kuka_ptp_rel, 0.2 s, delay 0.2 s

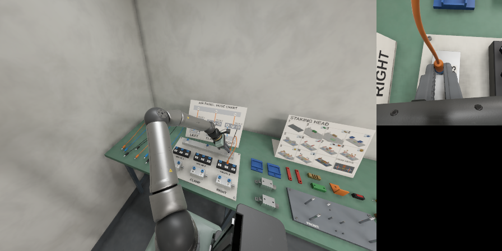R joints 45 62 -58 101 12 32 78, -59 -554 66, -65 -13 -75, -19 98 0, 11. Torso joints 506. Base. Head -67 39. Camera -33 73 729, 31 -71 -63, -92 -40 0

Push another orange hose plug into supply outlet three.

PTP_REL {A1 -0.06, A2 -0.09, A3 -0.06, A4 0.04, A5 -0.04, A6 0.05, A7 -0.01}
GRIP(0.3)
